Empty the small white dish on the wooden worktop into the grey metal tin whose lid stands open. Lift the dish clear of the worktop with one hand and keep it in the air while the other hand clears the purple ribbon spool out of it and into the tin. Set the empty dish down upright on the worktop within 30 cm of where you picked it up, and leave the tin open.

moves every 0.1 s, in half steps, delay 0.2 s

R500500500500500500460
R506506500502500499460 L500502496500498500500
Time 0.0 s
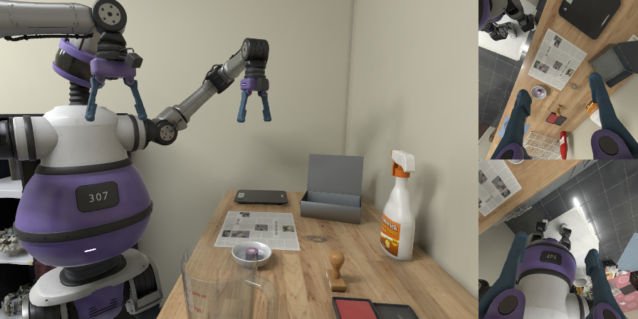C510 R432506408500600500422500437100e359464376 L515510472500600500578500563100e482468544

R516516498503502497460 L499508492501494502500
R532532494504506494460 L498516484503486503500
R551548493507508491460 L498522473504478505500
R565562492510510487465 L499528464503472507500
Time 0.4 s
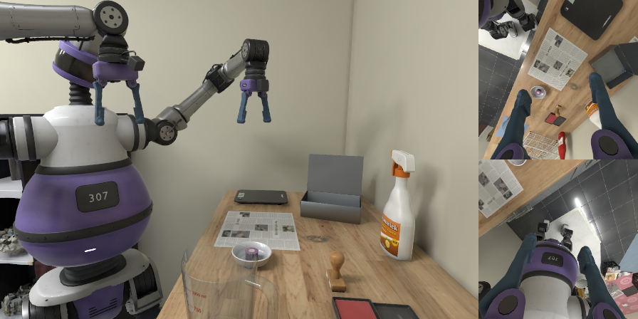C510 R434509408502600502422502438061e360465376 L514511471499600501575500566100e482468543

R572572492511510485500 L498534460504468509500
R576576492511510483500e532540490 L498536460504466509500e522504462
R578576491511512483500 L498534460504466509500e529516465
R578574491508512482500 L498536460502468510500e530520467
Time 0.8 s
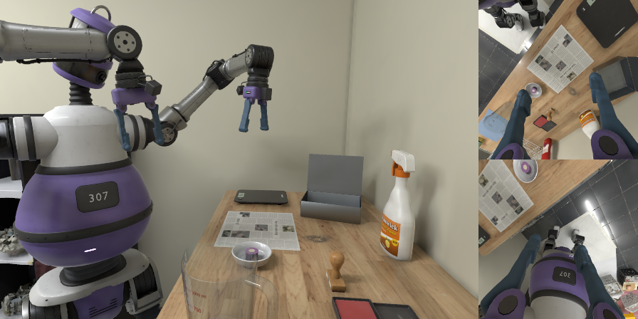C510 R451525406513599510418516446046e369475373 L514519462492600504556502583100e485465533

R578574491508512482500 L497536458501468508500e524514467
R577574489510512481500 L495534459501468508500e520514469
R577574489510512481500 L495534459500468511500e523520470
R579574489508512482500 L497534458498468511500e524524474
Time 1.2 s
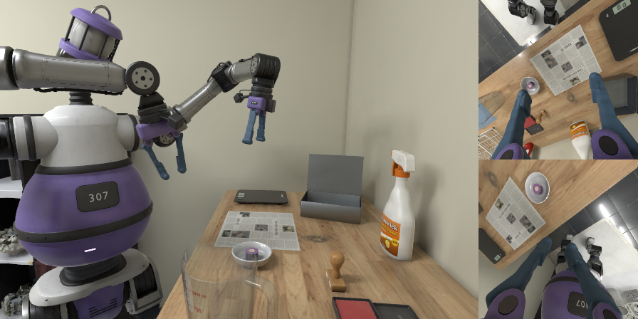C510 R468542404526595515416530455025e377486372 L513527452484599503533503594100e490468525

R580576491507512480500 L497536458499470509500e525528475
R574576493507510480500 L497536458499470509500e524530478
R567578491506510483500 L497534458497470510500e523530481
R553578492506508487500 L498532460497472508500e519524482
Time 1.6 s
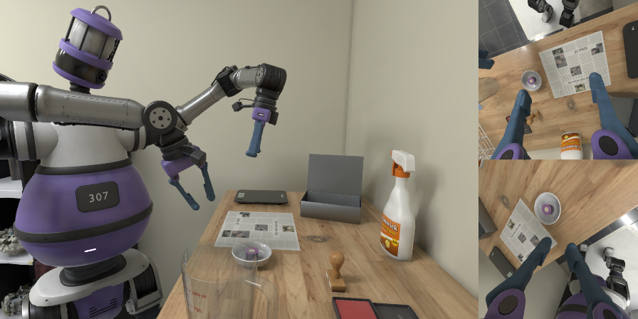C510 R483557402538591517417542463025e384496373 L512534444477597499512504599100e494473520

R535578495503506490500 L497530465497474508500
R518564497 L497522471497480508500
R506544498 L498514479498486505500
R500524500499500498500 L500508489
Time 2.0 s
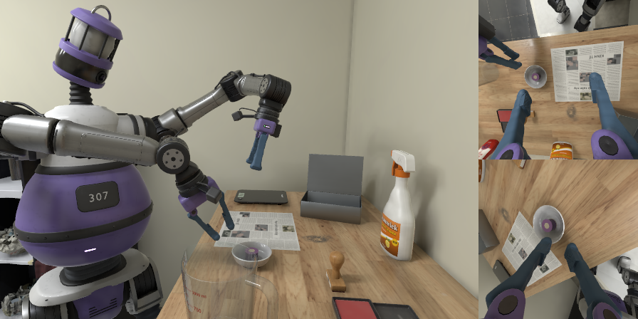C510 R493574400546587518419549469025e390509376 L511541436472596492491506599100e498478515

R500510500
R500502500
hold
hold
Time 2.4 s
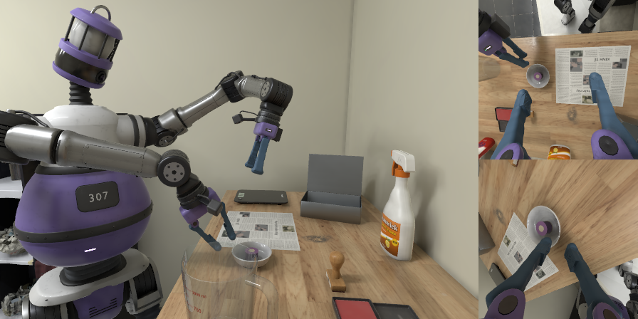C510 R494579400547586518419550469025e391513376 L511542434471595490487506599100e499478513

R503504501
R506514504
R513526506
R520534507
R521538509
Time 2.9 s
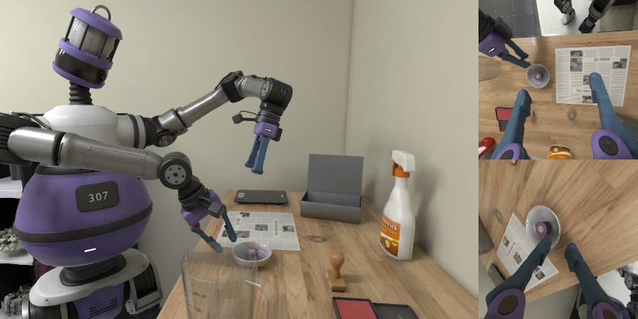C510 R495581401547587518419550469025e391514377 L511542434471595490487506599100e499478513

R518536508
R515528505
R510516505
R505508502
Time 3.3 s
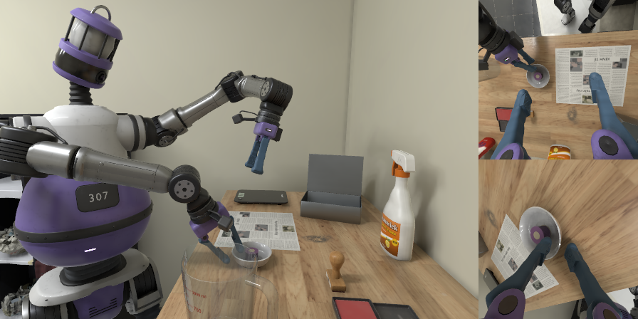C510 R499589402547587518419550469025e395521382 L511542434471595490487506599100e499478513

hold
hold
R500500500500500500475
hold
hold
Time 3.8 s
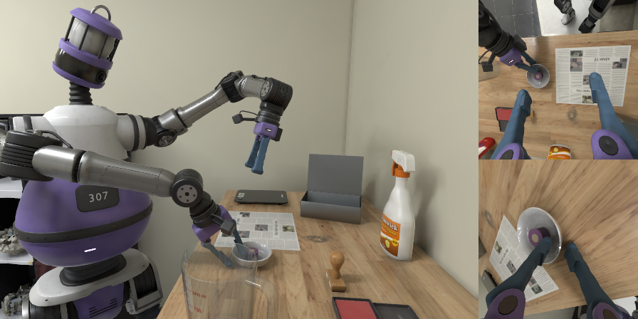C510 R500590403547587518419550469025e397523385 L511542434471595490487506599100e499478513

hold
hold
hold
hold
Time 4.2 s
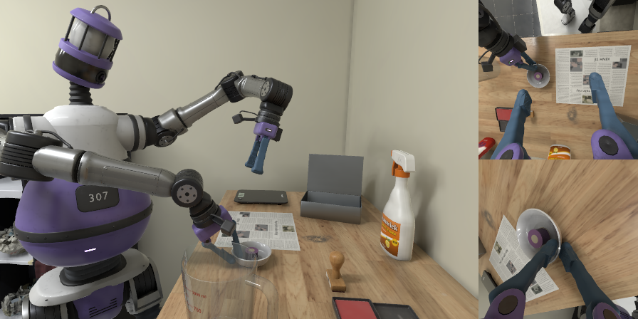C510 R500590403547587518419550469005e397523385 L511542434471595490487506599100e499478513

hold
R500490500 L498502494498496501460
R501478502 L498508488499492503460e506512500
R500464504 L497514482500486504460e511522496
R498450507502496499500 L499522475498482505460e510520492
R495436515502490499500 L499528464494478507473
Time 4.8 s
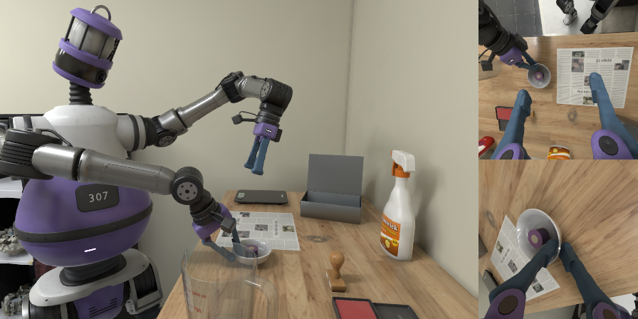C510 R500587403547587518419550469005e396521384 L511543432470595488482507598088e500481513

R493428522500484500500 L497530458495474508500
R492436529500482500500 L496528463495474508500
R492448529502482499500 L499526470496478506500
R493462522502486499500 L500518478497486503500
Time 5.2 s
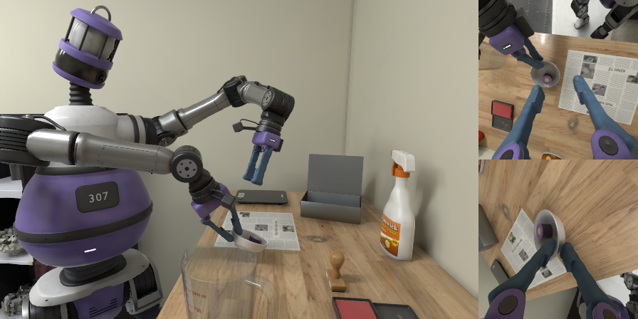C510 R499573407545586522422550462009e395514383 L510549424467592480465508593049e502484509

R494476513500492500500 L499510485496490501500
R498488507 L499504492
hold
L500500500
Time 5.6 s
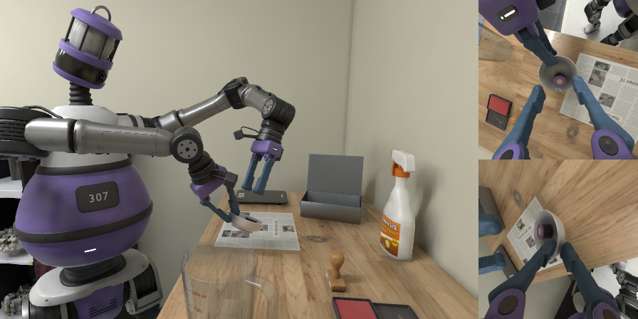C510 R498566411543586526426550456009e395511383 L510553420467591474455509589049e502485508

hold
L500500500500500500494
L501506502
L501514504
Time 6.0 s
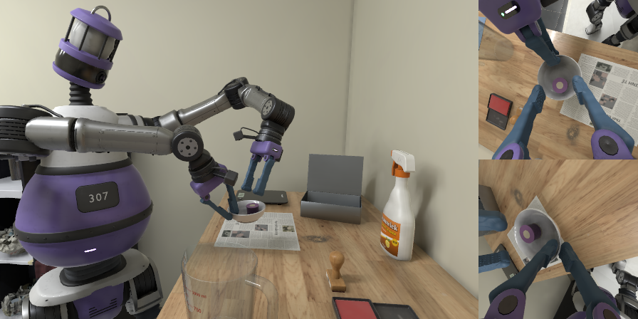C510 R498566411543586526426550456004e395511383 L510553419468591474455509589049e502485508

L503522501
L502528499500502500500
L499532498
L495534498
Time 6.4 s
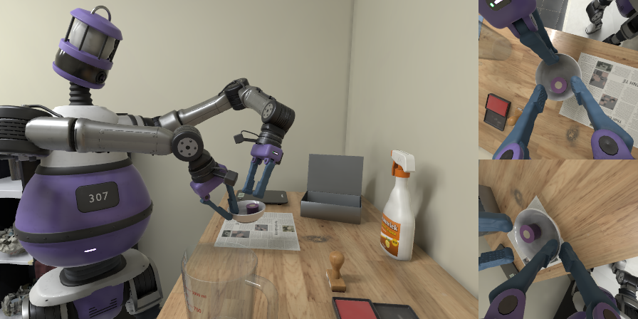C510 R498566411543586526426550456004e395511383 L511557420467591474455509589043e503487507

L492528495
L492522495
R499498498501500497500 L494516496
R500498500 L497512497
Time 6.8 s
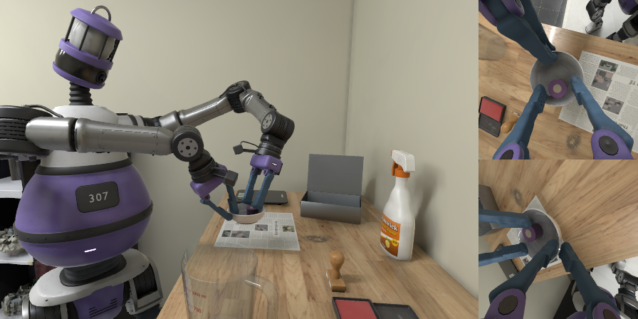C510 R498566411543587526426550456005e395511383 L510563419467591474456509589043e504489505

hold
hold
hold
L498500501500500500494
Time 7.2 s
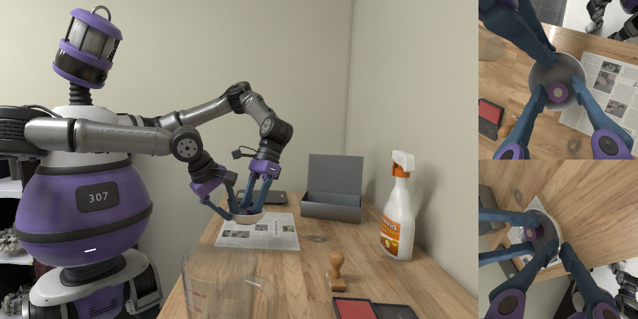C510 R498566411543586526426551455005e395511383 L509565418467591474456509589043e504489505

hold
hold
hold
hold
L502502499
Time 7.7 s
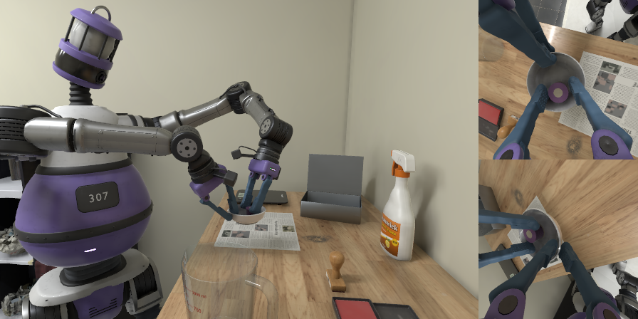C510 R498566411544586526426551456005e395511382 L509565418467591475456509589037e504489505

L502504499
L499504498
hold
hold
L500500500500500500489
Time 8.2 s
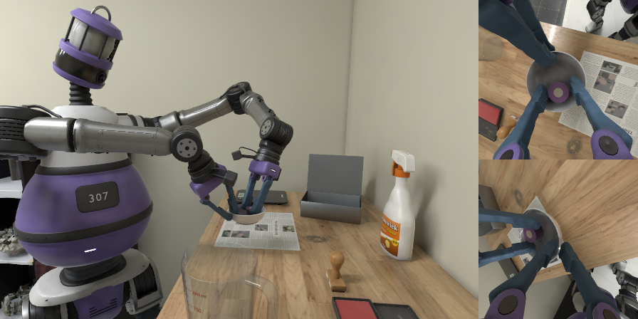C510 R498566411544586526426551456005e395511382 L509566418467591474456509589037e504489504

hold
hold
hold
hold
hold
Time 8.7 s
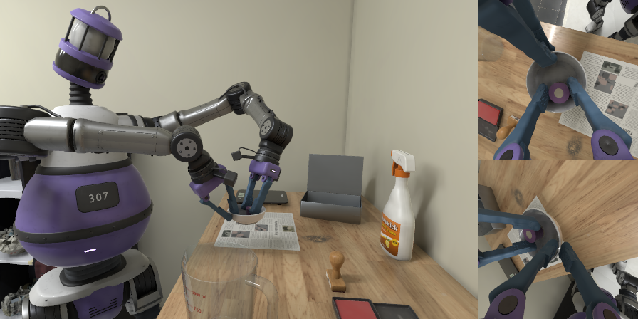C510 R498566411544586526426551456005e395511382 L509566418467591474456509589030e504489504

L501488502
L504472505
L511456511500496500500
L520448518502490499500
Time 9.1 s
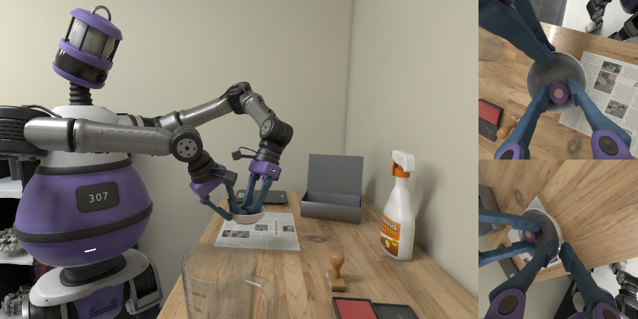C510 R498566411544586526426551456005e395511382 L509564418467591474456509589028e504488505

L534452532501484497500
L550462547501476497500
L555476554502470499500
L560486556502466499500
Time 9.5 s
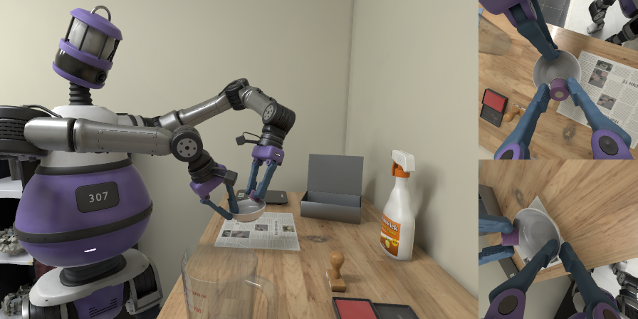C510 R498566411544586526426551456004e395511382 L515554424471591471447509584028e502485514

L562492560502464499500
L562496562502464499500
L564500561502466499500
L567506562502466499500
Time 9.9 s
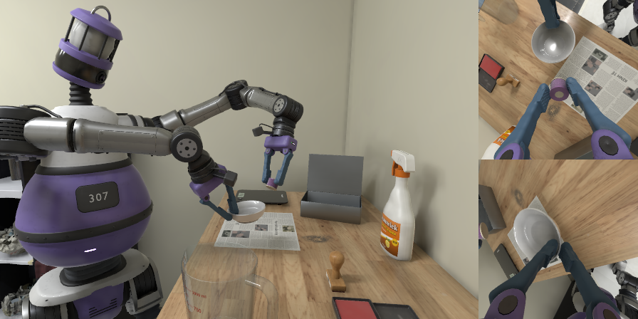C510 R498566411544586526426551456004e395511382 L527551435478592466429509570028e501486523

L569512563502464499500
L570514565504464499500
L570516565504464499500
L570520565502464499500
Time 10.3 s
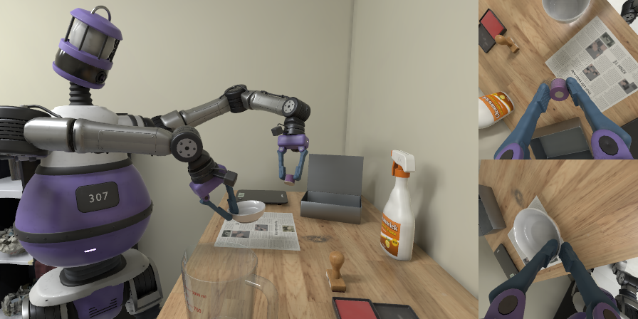C510 R498566411544586526426551456004e395511382 L542552449488592462413508548028e500489533

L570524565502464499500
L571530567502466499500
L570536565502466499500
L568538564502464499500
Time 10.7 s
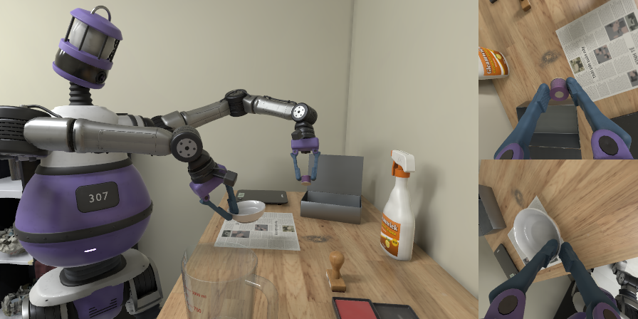C510 R498566411544586526426551456004e395511382 L558557463499592462403508523028e500493538

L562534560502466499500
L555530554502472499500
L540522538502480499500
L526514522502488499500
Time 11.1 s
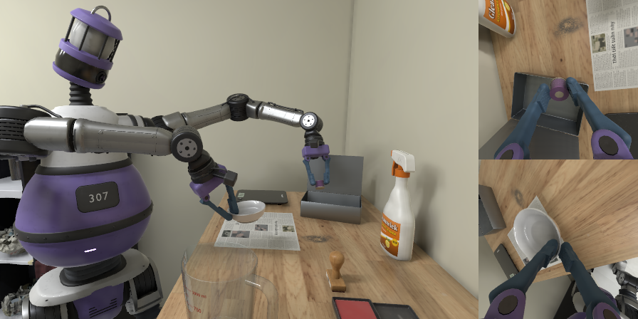C510 R498566411544586526426551456004e395511382 L574565479509593464400507494028e502498539

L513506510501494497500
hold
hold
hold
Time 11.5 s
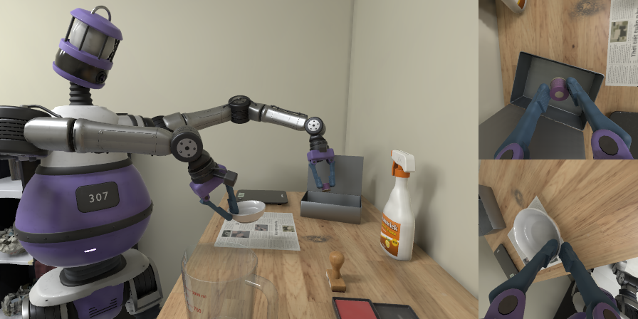C510 R498566411544586526426551456004e395511382 L579568483513593466401508486028e502499538

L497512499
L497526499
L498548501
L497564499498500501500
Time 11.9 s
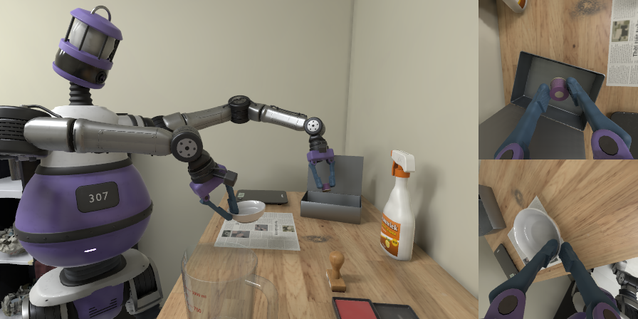C510 R498566411544586526426551456004e395511382 L579569483513593466401508486028e502500538

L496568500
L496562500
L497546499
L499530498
